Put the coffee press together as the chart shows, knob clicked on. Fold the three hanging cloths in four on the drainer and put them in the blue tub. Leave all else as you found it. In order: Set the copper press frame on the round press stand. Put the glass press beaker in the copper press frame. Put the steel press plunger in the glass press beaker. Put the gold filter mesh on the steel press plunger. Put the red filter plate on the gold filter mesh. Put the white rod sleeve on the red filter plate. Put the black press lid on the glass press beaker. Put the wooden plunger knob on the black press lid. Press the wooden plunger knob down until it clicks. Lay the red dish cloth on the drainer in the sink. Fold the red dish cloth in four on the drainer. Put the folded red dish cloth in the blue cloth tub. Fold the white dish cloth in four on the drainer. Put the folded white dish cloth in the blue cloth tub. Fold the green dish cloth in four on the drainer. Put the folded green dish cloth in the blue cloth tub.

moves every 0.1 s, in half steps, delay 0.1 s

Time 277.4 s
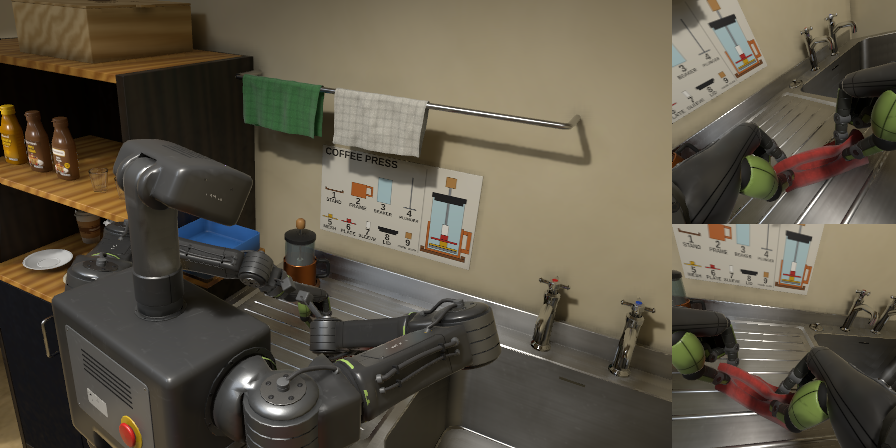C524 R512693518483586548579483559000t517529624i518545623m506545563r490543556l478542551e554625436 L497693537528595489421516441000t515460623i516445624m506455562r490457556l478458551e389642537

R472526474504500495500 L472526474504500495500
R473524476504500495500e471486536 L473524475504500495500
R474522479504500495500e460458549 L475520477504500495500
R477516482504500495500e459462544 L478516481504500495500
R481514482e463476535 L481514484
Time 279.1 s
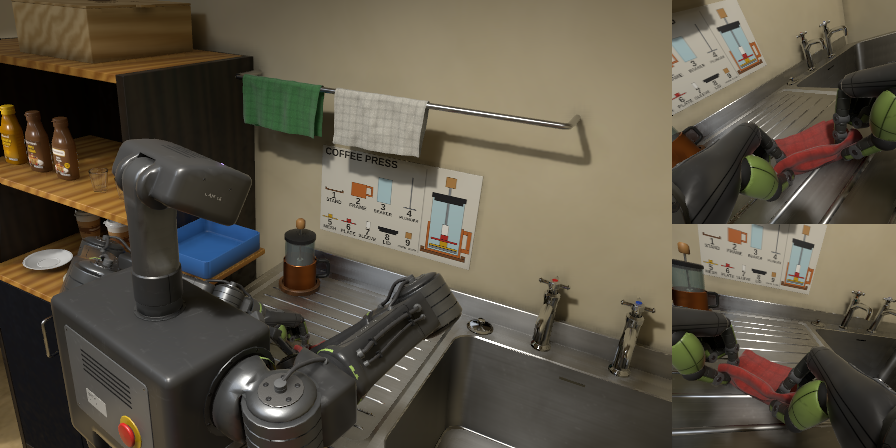C524 R501703510489585552577474558000t517529624i518545623m506545563r490543556l478542551e541621450 L487703529536593494423526442000t515460623i516445624m506455562r490457556l478458551e377649531

R513476510501498503500e521492480 L513476510
R520468514501496503500e528490472 L520466514502496501500
R526462516503496503500e535490464 L524460516503496503500
R529454520503496503500e534488462 L527454519503496503500
R532448523503494503500e527476463 L527448524504494501500
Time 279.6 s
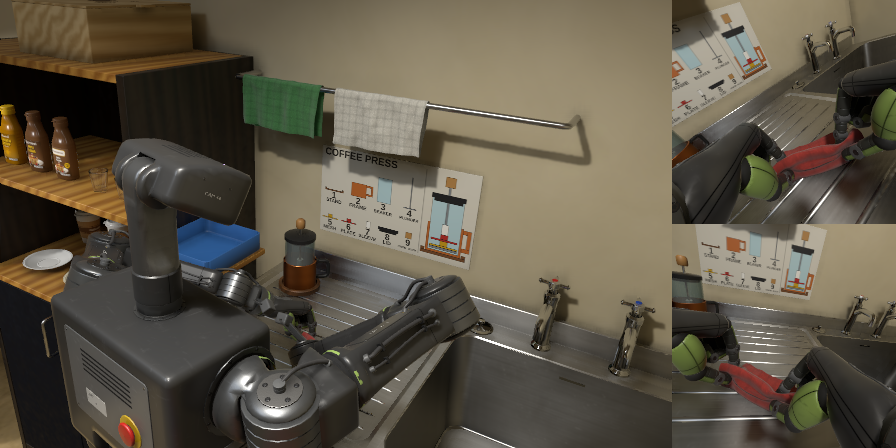C524 R507694514485584553576475560000t517529624i518545623m506545563r490543556l478542551e549618442 L492694533534594497424525440000t515460623i516445624m506455562r490457556l478458551e382645534

R533440526503492503500 L529440524506492502500
R532432528504492506500 L530432522507492505500
R529428524506490507500 L528426522507490505500
R528424522506488507500 L524422520509486504500e540466513
R526420521506486507500e521472452 L521420517511484504500e541462512
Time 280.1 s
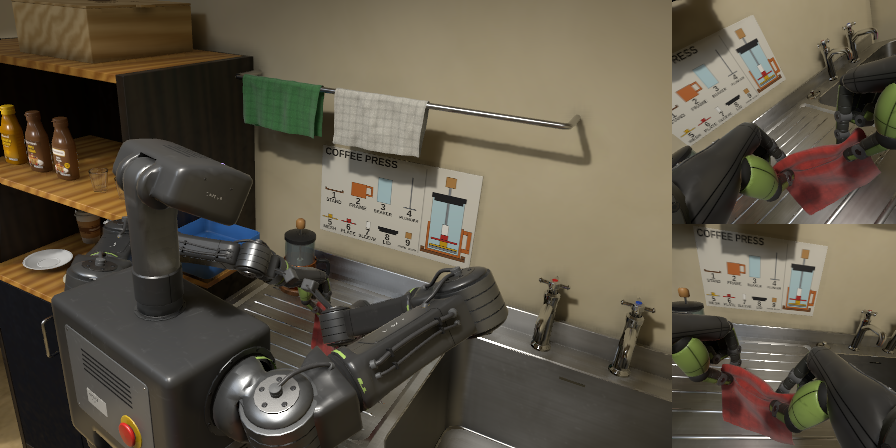C524 R515676522476580554571476566000t517529624i518545623m506545563r490543556l478542551e554606431 L500676541531595505429527434000t515460623i516445624m506455562r490457556l478458551e392638538

R524418520506486507500e520480454 L520420514509486504500e541464510
R525420518506486507500e511472461 L522420515509486504500e542464508
R526422521506486507500 L521420517511484504500e545462507
R524422520506488507500e505478472 L519420516511484504500e546460503
R524422520506488507500e504482474 L519420516509486504500e545460500
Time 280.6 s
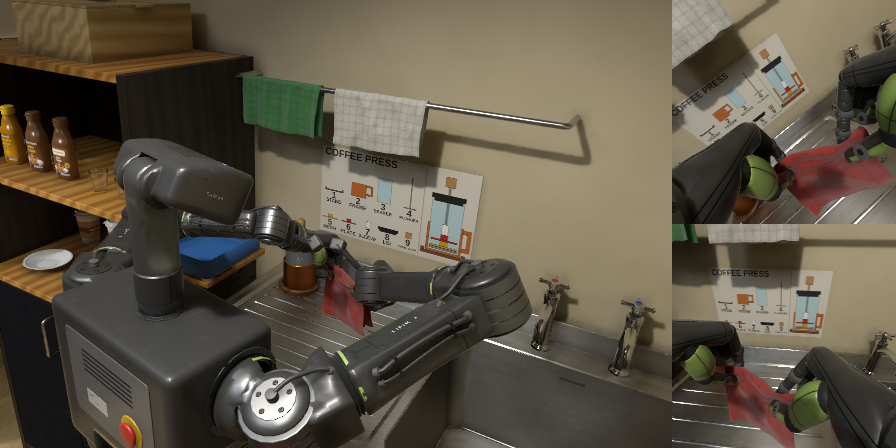C524 R521656528465576555564477573000t517529624i518545623m506545563r490543556l478542551e557599422 L505656546526595517437530428000t515460623i516445624m506455562r490457556l478458551e402629539

R522424519506486507500e492468482 L519422516509486504500e544460498
R522426519506488507500e483454489 L518424515509486504500e543458495
R519432516507488505500e476450495 L516430515510488502500
R518436515507490505500 L515436512510488502500
R516446515505492504500 L513446511507488503500
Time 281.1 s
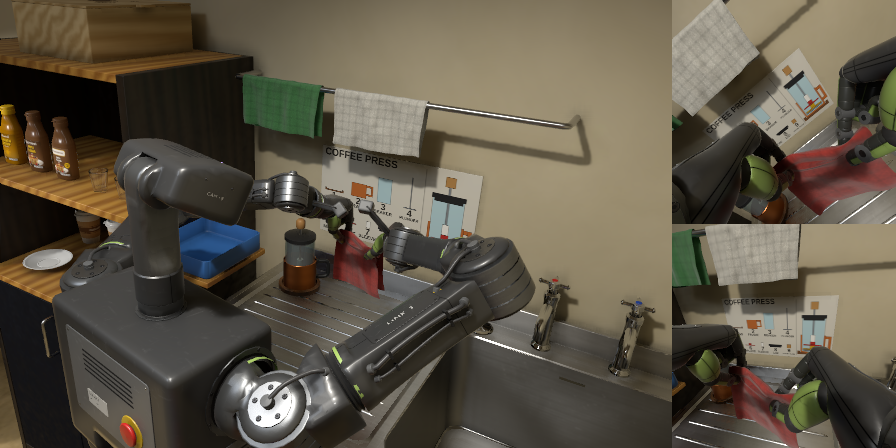C524 R527637534454571554557476579000t517529624i518545623m506545563r490543556l478542551e554589417 L510636551521594528446535424000t515460623i516445624m506455562r490457556l478458551e413618539

R513452511503492503500 L511452511506490502500
R510458508503492503500 L510460508506494502500
R509464505 L506466507506494500500
R506480502502498501500 L502480501
hold
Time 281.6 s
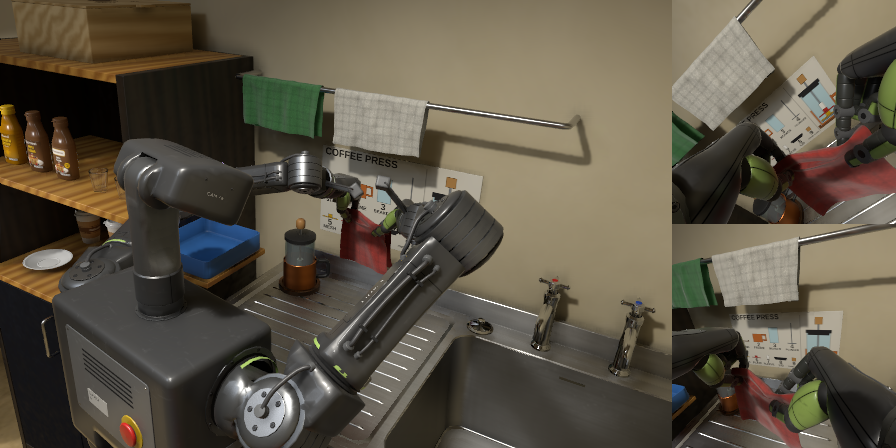C524 R530625537449568553553475581000t517529624i518545623m506545563r490543556l478542551e542575420 L513626554517593534451538421000t515460623i516445624m506455562r490457556l478458551e420611536

L501498498
hold
hold
B500505508
B499514524
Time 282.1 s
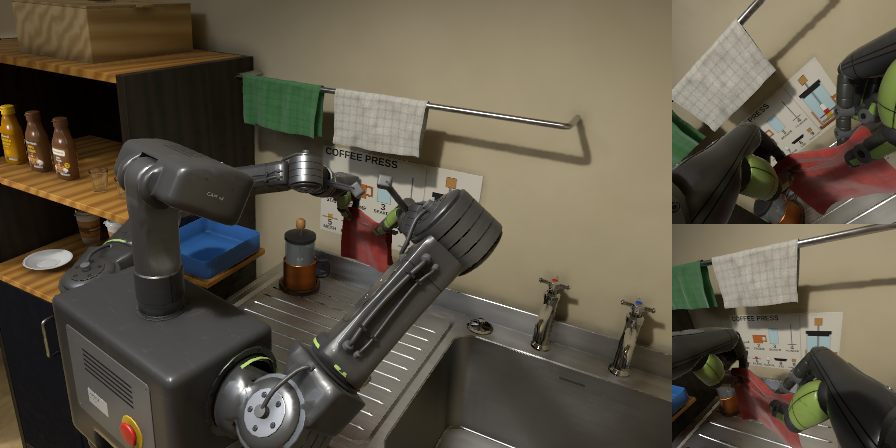C524 R530625538449567553552475581000t517529624i518545623m506545563r490543556l478542551e541575420 L513625554517592534451538421000t515460623i516445624m506455562r490457556l478458551e421611536

B498524541
B497531554
B497536562
B497537564
B497534559
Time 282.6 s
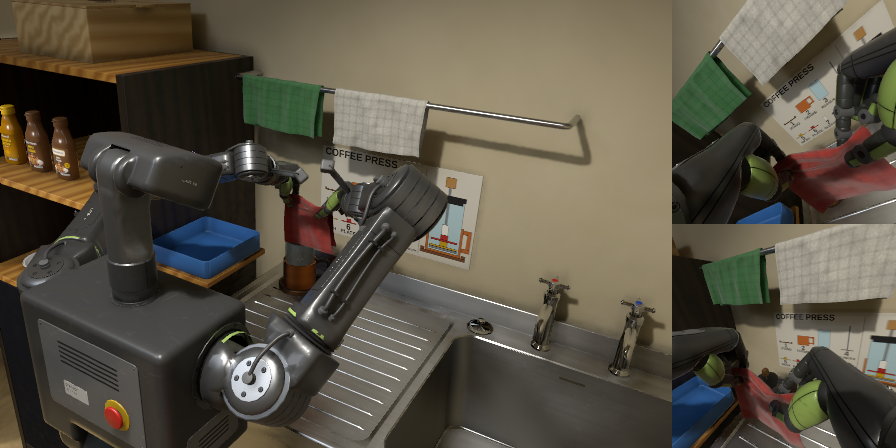C524 R486626564439568541534476591000t517529624i518545623m506545563r490543556l478542551e523575450 L466626576510593537469538413000t515460623i516445624m506455562r490457556l478458551e381611539

B497529550
B498521536
Lt502487495 B499510519
L508498497499500502500
R510500495499500502500
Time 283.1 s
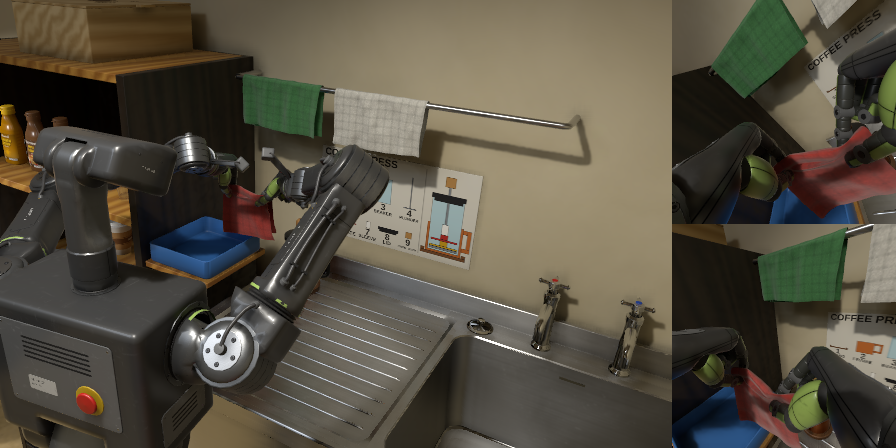C524 R462625572435568534524475594000t517529624i518545623m506545563r490543556l478542551e512575464 L440625583506593537479538410000t515460623i516445624m506455562r490457556l478458551e360611536

hold
hold
hold
hold
hold
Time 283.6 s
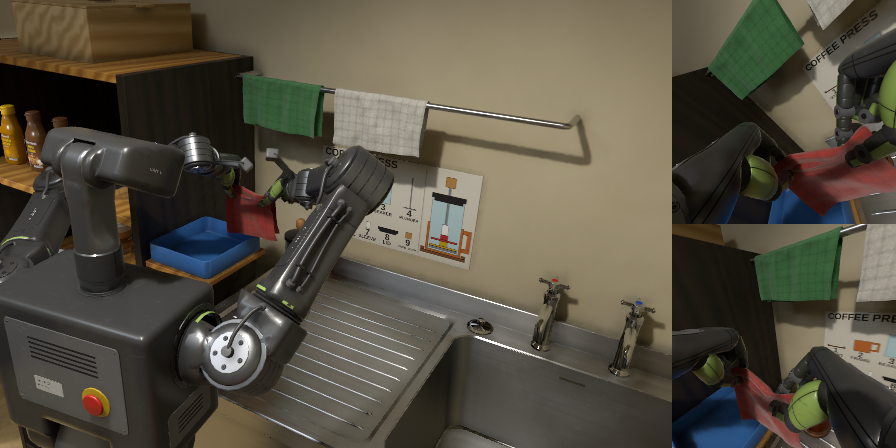C524 R463626572434567534524476594000t517529624i518545623m506545563r490543556l478542551e511574465 L441626583505593537479537410000t515460623i516445624m506455562r490457556l478458551e360611536

hold
R503498497
R501498496
hold
hold
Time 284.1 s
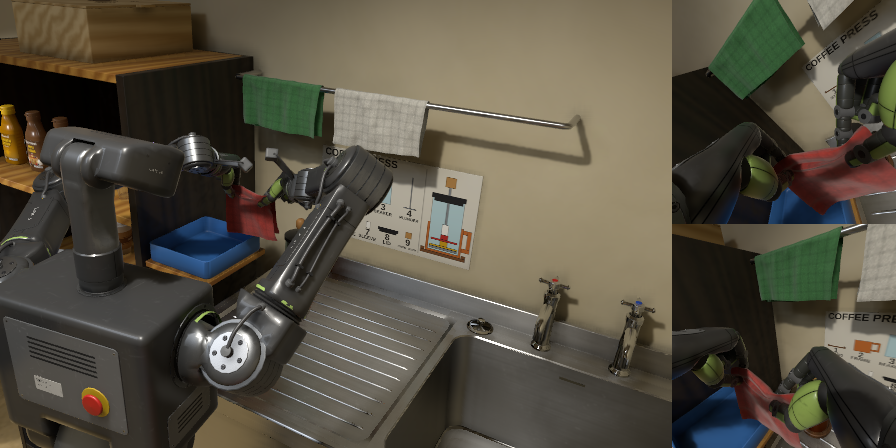C524 R463626572434567534524476594000t517529624i518545623m506545563r490543556l478542551e511574465 L441625583505593537479537410000t515460623i516445624m506455562r490457556l478458551e360611536

hold
hold
hold
hold
hold
hold
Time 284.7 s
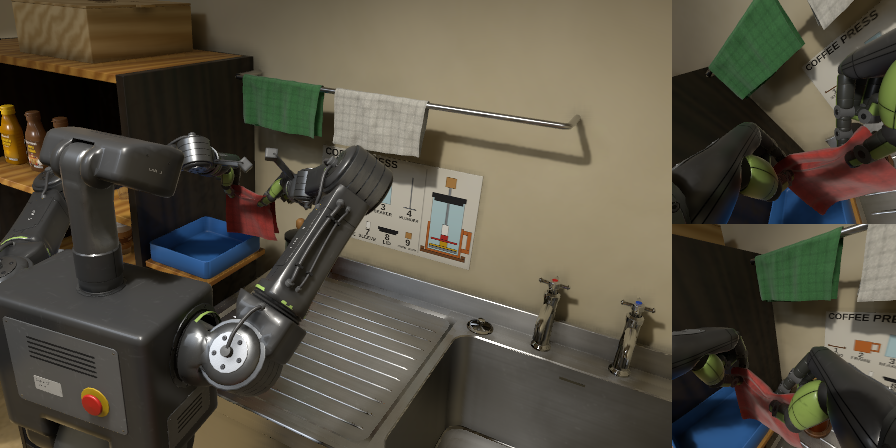C524 R463626572434567534524476594000t517529624i518545623m506545563r490543556l478542551e511574465 L441625583505593537479537410000t515460623i516445624m506455562r490457556l478458551e360611536

hold
Re505506504
hold
hold
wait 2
R489498513 L488496515
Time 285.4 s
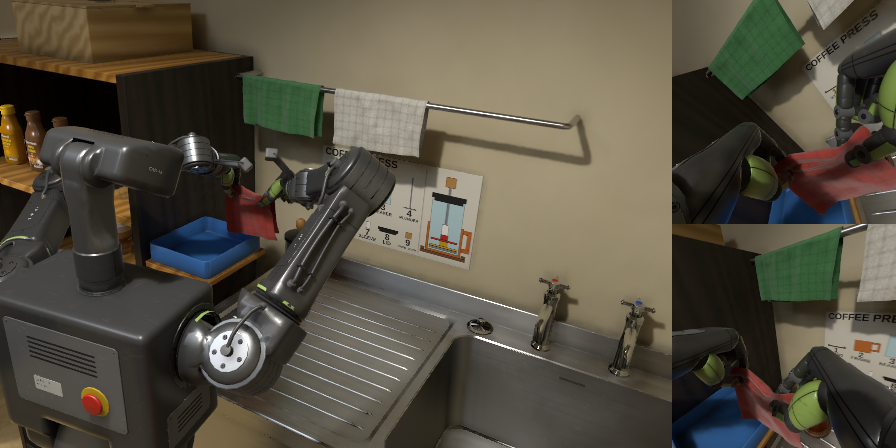C524 R463626572434567534524476594000t517529624i518545623m506545563r490543556l478542551e512575465 L441626583505593537479537410000t515460623i516445624m506455562r490457556l478458551e360611536

R478496530 L477496532
R471496542 L468496543
R466496549 L466496549
R464498548e444514545 L466496549
R467498547e451522543 L466498549
